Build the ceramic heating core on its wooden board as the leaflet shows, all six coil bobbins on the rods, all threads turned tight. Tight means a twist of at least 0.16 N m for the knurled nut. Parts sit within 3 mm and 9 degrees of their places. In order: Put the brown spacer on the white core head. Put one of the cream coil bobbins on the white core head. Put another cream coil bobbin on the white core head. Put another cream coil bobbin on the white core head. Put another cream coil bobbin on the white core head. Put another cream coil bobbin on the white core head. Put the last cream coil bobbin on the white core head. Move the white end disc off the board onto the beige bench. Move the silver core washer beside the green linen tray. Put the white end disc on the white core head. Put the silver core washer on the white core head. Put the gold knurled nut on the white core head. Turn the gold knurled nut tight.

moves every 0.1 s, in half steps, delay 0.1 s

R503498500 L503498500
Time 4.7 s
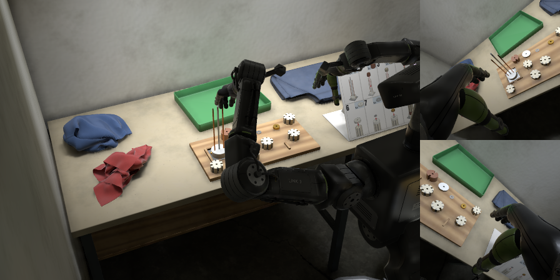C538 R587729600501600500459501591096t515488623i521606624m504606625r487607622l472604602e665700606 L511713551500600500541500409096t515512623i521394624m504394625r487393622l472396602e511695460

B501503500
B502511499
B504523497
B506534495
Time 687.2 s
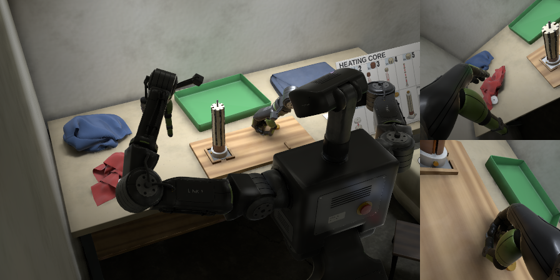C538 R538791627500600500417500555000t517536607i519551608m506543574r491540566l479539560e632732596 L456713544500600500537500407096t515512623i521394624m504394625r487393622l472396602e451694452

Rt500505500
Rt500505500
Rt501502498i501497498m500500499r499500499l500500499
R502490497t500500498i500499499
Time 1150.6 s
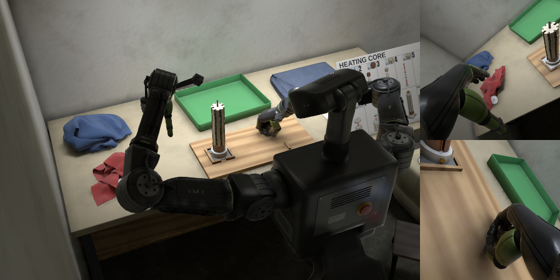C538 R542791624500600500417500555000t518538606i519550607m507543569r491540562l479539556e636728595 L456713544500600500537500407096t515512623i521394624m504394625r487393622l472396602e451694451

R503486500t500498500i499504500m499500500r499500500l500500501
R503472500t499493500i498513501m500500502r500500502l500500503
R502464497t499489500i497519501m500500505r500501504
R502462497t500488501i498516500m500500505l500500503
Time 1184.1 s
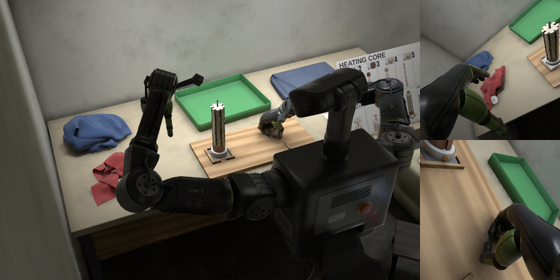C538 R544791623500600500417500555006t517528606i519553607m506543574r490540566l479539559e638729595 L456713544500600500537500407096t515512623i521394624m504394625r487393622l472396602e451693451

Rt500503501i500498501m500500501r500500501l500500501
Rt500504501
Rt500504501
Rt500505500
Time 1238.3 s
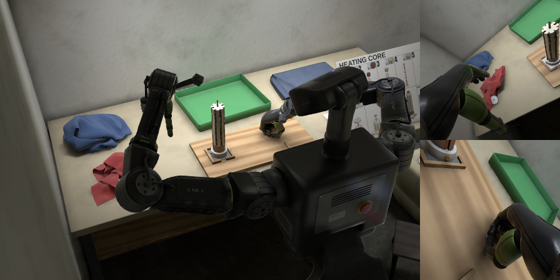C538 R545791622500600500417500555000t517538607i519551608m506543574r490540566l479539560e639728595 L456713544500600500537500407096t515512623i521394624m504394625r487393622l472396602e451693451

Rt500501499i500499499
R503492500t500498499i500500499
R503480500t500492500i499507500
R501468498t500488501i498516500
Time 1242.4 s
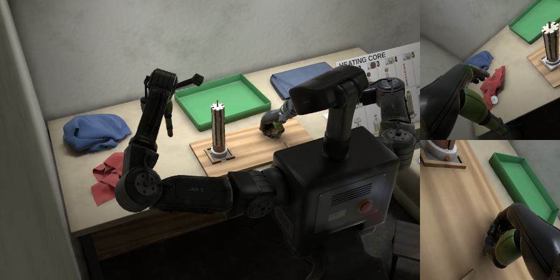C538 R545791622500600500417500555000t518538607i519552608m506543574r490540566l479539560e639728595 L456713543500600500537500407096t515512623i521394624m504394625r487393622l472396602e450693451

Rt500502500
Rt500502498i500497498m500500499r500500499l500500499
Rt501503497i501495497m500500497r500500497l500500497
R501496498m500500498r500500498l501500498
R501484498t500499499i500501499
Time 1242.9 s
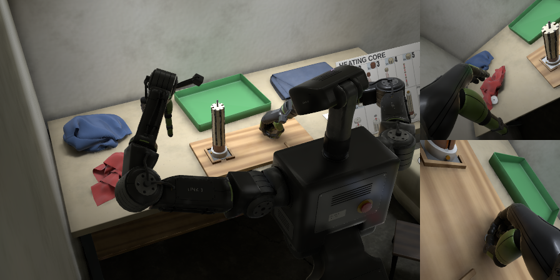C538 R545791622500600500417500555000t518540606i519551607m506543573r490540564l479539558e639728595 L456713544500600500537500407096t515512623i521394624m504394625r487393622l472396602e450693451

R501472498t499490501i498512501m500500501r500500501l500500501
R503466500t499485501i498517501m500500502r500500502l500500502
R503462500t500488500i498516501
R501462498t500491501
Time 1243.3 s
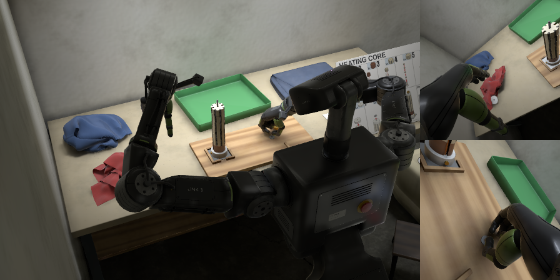C538 R545786622500600500417500555009t517530607i518564608m506543574r490540565l479539559e640725595 L456713543500600500537500407096t515512623i521394624m504394625r487393622l472396602e450693451

R501468498t500496500
R503480500
hold
hold
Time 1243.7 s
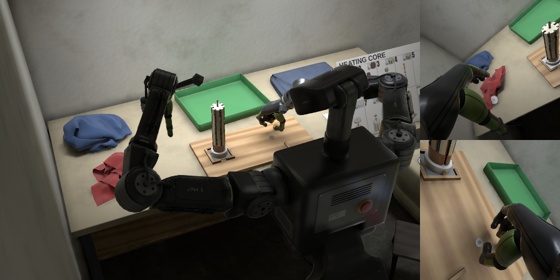C538 R545781622500600500417500555018t517524607i517570608m506543574r490540566l479539559e640723595 L456713543500600500537500407096t515512623i521394624m504394625r487393622l472396602e450693451

hold
R505516496
R508532493
R509538491e503512500
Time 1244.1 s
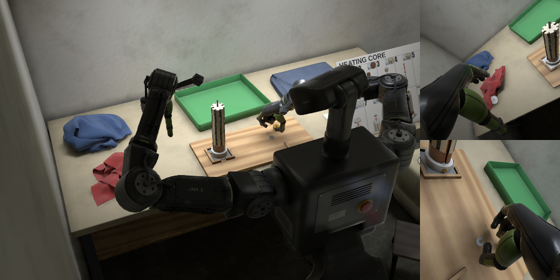C538 R545784621500600500417500555018t517524607i517570608m506543574r490540566l479539559e640725594 L456713543500600500537500407096t515512623i521394624m504394625r487393622l472396602e450693451

R508538493
R505528496
R504518498
R503508500
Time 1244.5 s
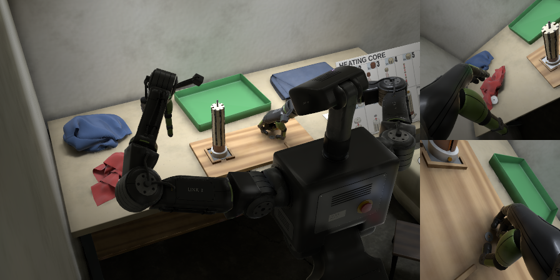C538 R546790621500600500417500555018t517524607i517570608m506543574r490540566l479539559e640727594 L456713543500600500537500407096t515512623i521394624m504394625r487393622l472396602e450693451

hold
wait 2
Rt500505500i500495500
hold
Ri500495500
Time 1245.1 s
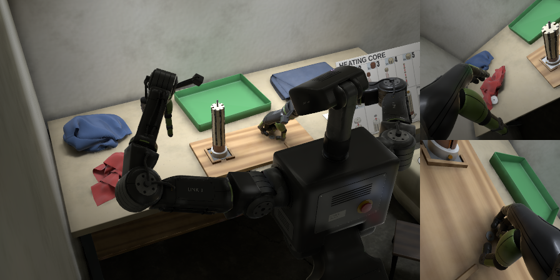C538 R546791621500600500417500555015t517526607i517568608m506543574r490540566l479539559e640728594 L456713543500600500537500407096t515512623i521394624m504394625r487393622l472396602e450693451

Ri501495500
Ri501495500
Rt500497500i501495500
Rt500496500i500495500
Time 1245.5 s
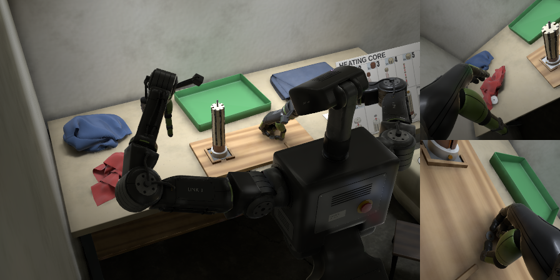C538 R546791621500600500417500555009t517529607i518562608m506543574r490540566l479539559e640728594 L456713543500600500537500407096t515512623i521394624m504394625r487393622l472396602e450693451

Ri500495500
Ri500495500
Ri501495500
Ri501495500
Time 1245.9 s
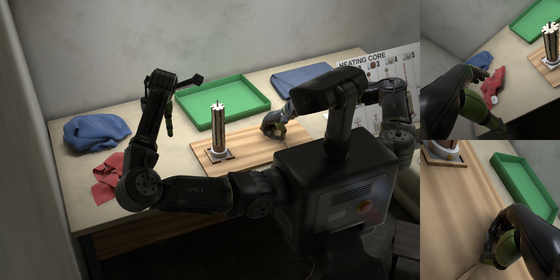C538 R546791621500600500417500555010t517525607i518556608m506543574r490540566l479539559e640728594 L456713543500600500537500407096t515512623i521394624m504394625r487393622l472396602e450693451

Rt500502500i500498499
Rt500506499i500497498m500500497r500500498l500500498
Ri500497498r500500497
Rt501505498m500500497l501500497
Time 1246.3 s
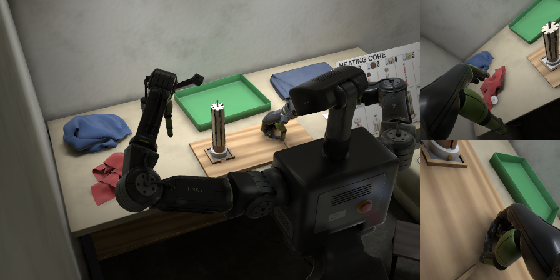C538 R546791621500600500417500555006t517527607i519553607m506543574r490540566l479539559e640728594 L456713543500600500537500407096t515512623i521394624m504394625r487393622l472396602e450693451

Rt500505500i500499501m500500502r500500502l500500502
hold
Rt500504501
Rt500504500
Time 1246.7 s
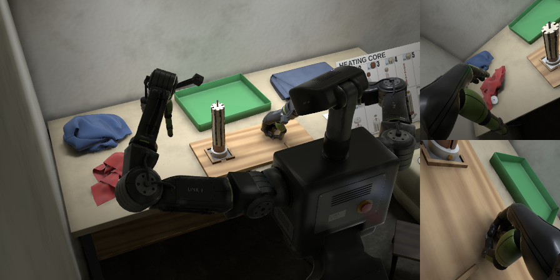C538 R546791621500600500417500555000t517534606i519551608m507543573r490540565l479539559e640728594 L456713543500600500537500407096t515512623i521394624m504394625r487393622l472396602e450693451

Rt500504500
Rt500504500
Rt500505500
hold
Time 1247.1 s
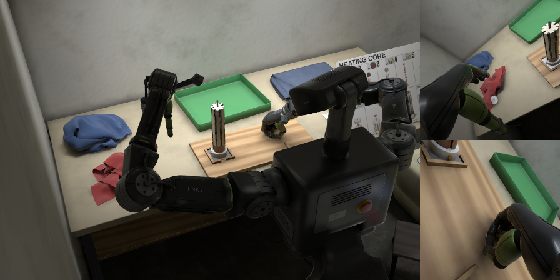C538 R546791621500600500417500555000t517538606i519551608m507543574r490540566l478539560e640728594 L456713543500600500537500407096t515512623i521394624m504394625r487393622l472396602e450693451

Rt500500499i500499499
Rt501502498i501497498m500500499r500500498l500500498
R501492498t500500499i500499499
R501480498t500495501i499507500r500500499l500500499
R503468500t500488501i498516500m500500501r500500501l501500501
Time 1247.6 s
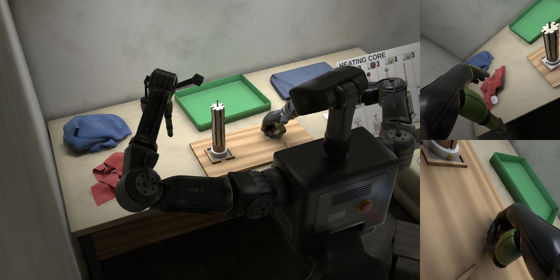C538 R546790620500600500417500555000t517539606i519551608m507543573r490540565l478539558e640727594 L456713544500600500537500407096t515512623i521394624m504394625r487393622l472396602e450693451

R503462500t499486501i498517500
R503462500t500489501i499513500
R501466498t500494501i499506500
R503474500t500498499
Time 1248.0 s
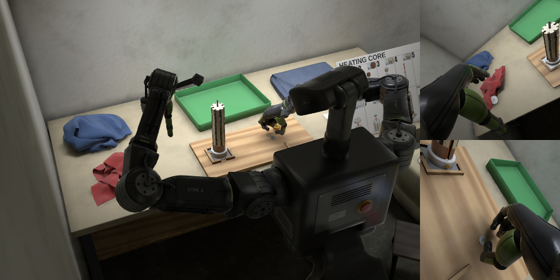C538 R546783621500600500417500555016t517525607i517569608m507543574r490540566l479539559e641724594 L456713543500600500537500407096t515512623i521394624m504394625r487393622l472396602e450693451

R503486500t500499499
hold
R501498498
hold
R504508498
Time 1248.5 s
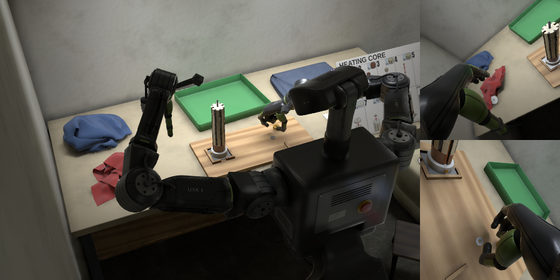C538 R546780621500600500417500555018t517524607i517570608m507543574r490540566l479539559e641723594 L456713544500600500537500407096t515512623i521394624m504394625r487393622l472396602e450693451

R505524496
R505536496e500512500
R505538496
R504534498
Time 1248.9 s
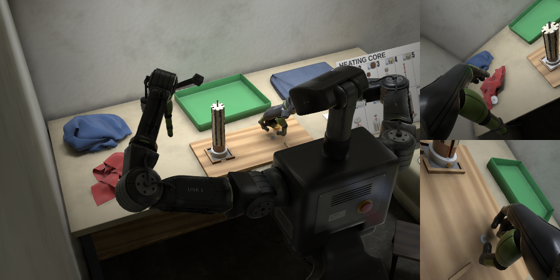C538 R547786620500600500417500555018t517524607i517570608m507543574r490540566l479539559e641725594 L456713543500600500537500407096t515512623i521394624m504394625r487393622l472396602e450693451

R504526498
R503512500
hold
hold
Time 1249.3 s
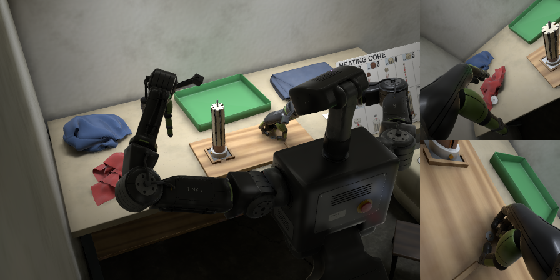C538 R547791620500600500417500555018t517524607i517570608m507543574r490540566l479539559e641728594 L456713543500600500537500407096t515512623i521394624m504394625r487393622l472396602e450693451

R501498498
hold
Rt501505500i501495500
hold
Rt500505500i500495500
Ri501495500
Ri501495500
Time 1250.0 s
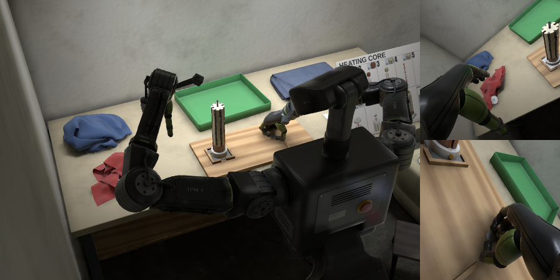C538 R547791620500600500417500555011t518528607i518566608m507543574r490540566l479539559e641728594 L456713543500600500537500407096t515512623i521394624m504394625r487393622l472396602e450693451

Rt500497500i501495500
Rt500496500i500495500
Ri500495500
Ri500495500
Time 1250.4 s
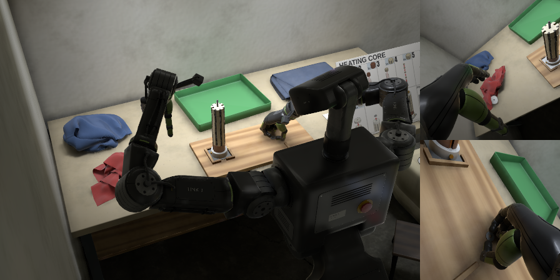C538 R547791620500600500417500555010t517527607i518560608m507543574r490540566l479539559e641728594 L456713543500600500537500407096t515512623i521394624m504394625r487393622l472396602e450693451

Ri501495500
Ri501495500
Rt500501499i500499499
Rt500505499i500498498m500500498r500500499l500500499
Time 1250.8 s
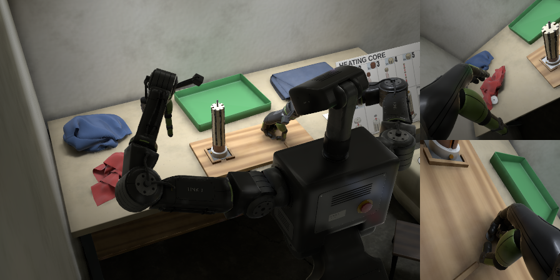C538 R547791620500600500417500555008t517526607i519553608m507543574r490540566l479539559e641728594 L456713543500600500537500407096t515512623i521394624m504394625r487393622l472396602e450693451

Rt500505500i500498500m499500500r499500500l500500501
Rt500505501
Rt500505500m500500501r500500501l500500501
Rt500505500
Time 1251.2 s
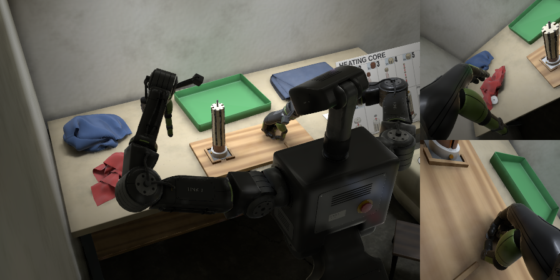C538 R547791620500600500417500555001t517531607i519552608m506543574r490540566l479539560e641728594 L456713543500600500537500407096t515512623i521394624m504394625r487393622l472396602e450693451

Rt500505500
Rt500505500
Rt500505500
Rt500505500
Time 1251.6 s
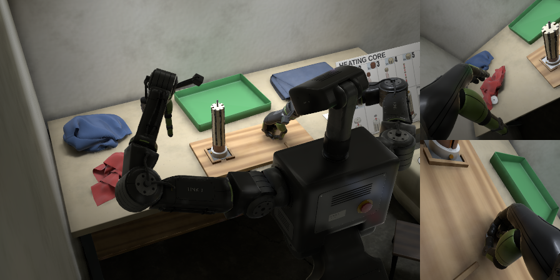C538 R547791620500600500417500555000t517537607i519551608m507543574r490540566l479539560e641728594 L456713543500600500537500407096t515512623i521394624m504394625r487393622l472396602e450693451

Rt500505500
Rt500501499i500498499
R503492500t500499499i500500499
R503480500t500493500i499507500
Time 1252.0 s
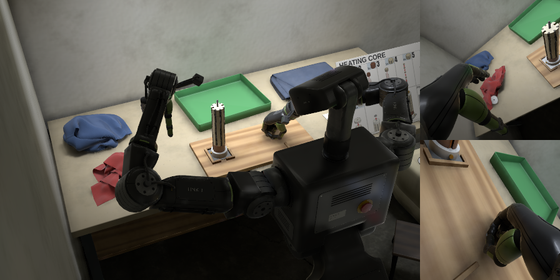C538 R547791620500600500417500555000t517540607i519552608m507543574r490540566l479539560e641728594 L456713543500600500537500407096t515512623i521394624m504394625r487393622l472396602e450693451

R501468498t500487500i498516500
R501462498t500486500i498517500
R501462498
R503464500
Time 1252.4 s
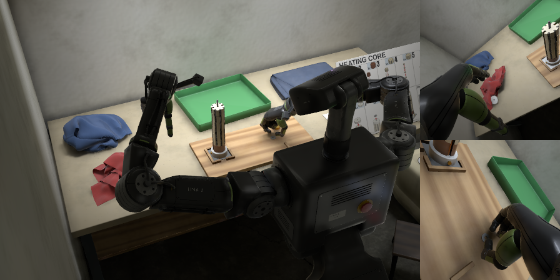C538 R547785620500600500417500555014t517527607i517567608m507544574r490540566l479539560e642725594 L456713543500600500537500407096t515512623i521394624m504394625r487393622l472396602e450693451

R503474500
hold
hold
R501498498
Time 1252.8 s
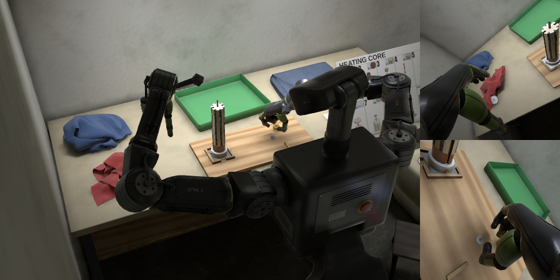C538 R547781620500600500417500555018t517524607i517570608m507544574r490540566l479539560e642723594 L456713544500600500537500407096t515512623i521394624m504394625r487393622l472396602e450693451

hold
R501506498
R501524498e497504500
R501536498
R503538500
